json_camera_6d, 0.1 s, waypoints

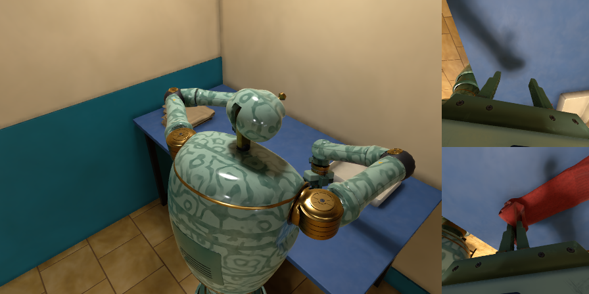R 382 208 1190, -4 94 35, 95 -7 29, 7. L 117 -23 1306, 12 77 63, 92 -32 22, 60. Base. Camera 1778, -4 -80 -61
{"right": {"position": [0.382, 0.208, 1.190], "rotation": [-0.298, -0.344, 0.890, 0.954, -0.071, 0.291], "gripper": 0.007}, "left": {"position": [0.117, -0.023, 1.306], "rotation": [-0.369, -0.550, 0.749, 0.922, -0.320, 0.219], "gripper": 0.060}, "base": [0.000, 0.000, 0.000]}

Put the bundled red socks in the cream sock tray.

{"right": {"position": [0.407, 0.209, 1.197], "rotation": [-0.435, -0.362, 0.824, 0.879, 0.026, 0.476], "gripper": 0.004}, "left": {"position": [0.117, -0.023, 1.307], "rotation": [-0.361, -0.554, 0.751, 0.925, -0.315, 0.213], "gripper": 0.060}, "base": [0.000, 0.000, 0.000]}
